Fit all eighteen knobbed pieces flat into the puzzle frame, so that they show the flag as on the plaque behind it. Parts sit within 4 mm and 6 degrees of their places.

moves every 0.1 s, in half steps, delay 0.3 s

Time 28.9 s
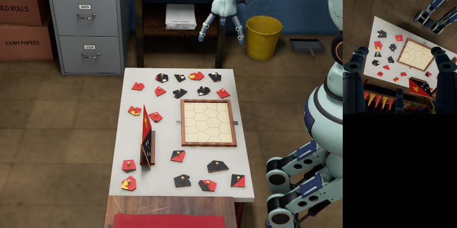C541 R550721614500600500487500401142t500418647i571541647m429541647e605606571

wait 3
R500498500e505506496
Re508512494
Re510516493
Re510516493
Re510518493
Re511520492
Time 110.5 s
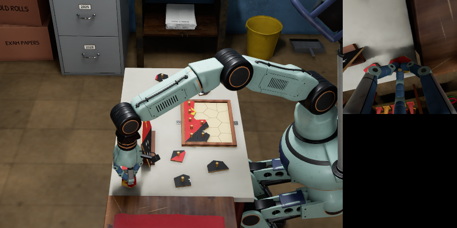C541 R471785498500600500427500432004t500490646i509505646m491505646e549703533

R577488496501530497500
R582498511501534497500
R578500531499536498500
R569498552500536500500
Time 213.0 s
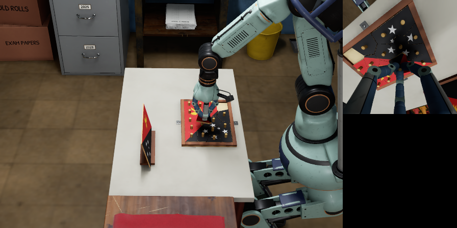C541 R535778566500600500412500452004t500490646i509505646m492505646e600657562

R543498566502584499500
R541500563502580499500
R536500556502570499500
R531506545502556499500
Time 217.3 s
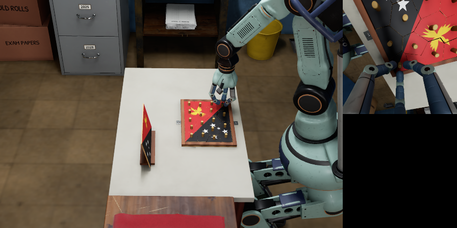C541 R555784596500600500434500575017t500484647i514508647m486508646e602656563

R485434481
R484426479
R484420479
R485422481
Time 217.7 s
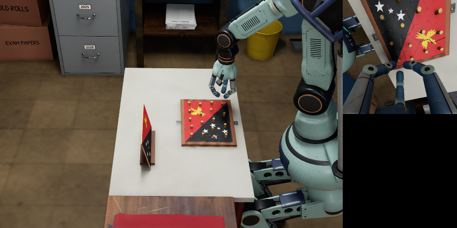C541 R553772594500600501434500575017t500483646i514508647m486509646e610654559

R485428482
R487440486
R491456489
R492470493
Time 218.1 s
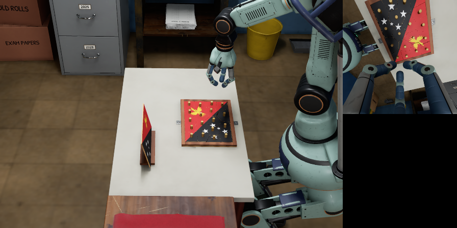C541 R550758590500600501434500575018t500483646i514508647m486509646e619653555

R497484497
R499492498
hold
R500500500
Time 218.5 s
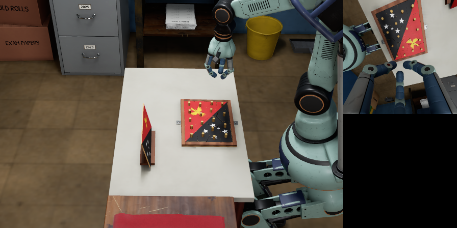C541 R547745587500600501434500575018t500483646i514508647m486509646e622653554

hold
hold
hold
hold
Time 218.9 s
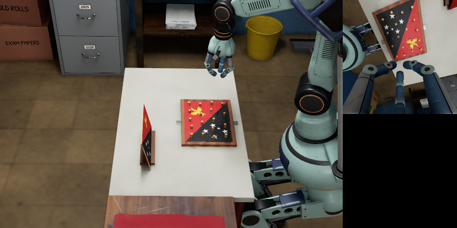C541 R547744587500600500434500575018t500483646i514508647m486509646e623653554

hold
hold
hold
hold
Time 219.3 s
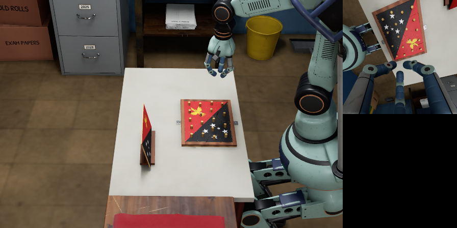C541 R547744587500600500434500575018t500483646i514508647m486509646e623653554

hold
hold
hold
hold
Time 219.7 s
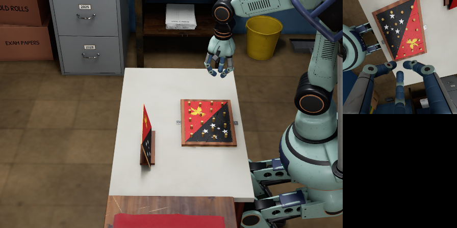C541 R547744587500600500434500575018t500483646i514508647m486509646e623653554

done
